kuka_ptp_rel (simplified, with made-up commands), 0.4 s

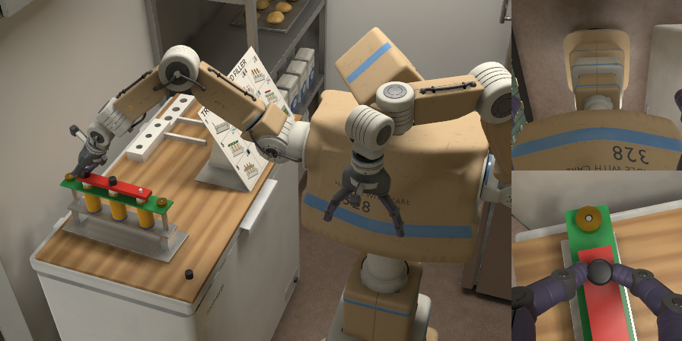R joints -6 134 -60 89 -33 14 -75, 102 -827 229, -15 -53 -84, -96 27 1, 14, tips 0 -13 145, 0 17 146. L joints 167 -14 -126 77 -28 84 -63, 284 -10 434, 0 0 -100, 0 -100 0, 126, tips 0 75 146, 0 -74 147. Torso joints 541. Base. Camera 1286 194 1390, -72 -31 -63, -36 93 -5

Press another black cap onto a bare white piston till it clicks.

R: PTP_REL {A1 -0.14, A2 -0.79, A3 -0.01, A4 0.19, A5 0.17, A6 -0.94, A7 0.25}
R: GRIP(0.2)
R: SET_thumb({thumb_x 0.0, thumb_y -0.5, thumb_z 1.1})
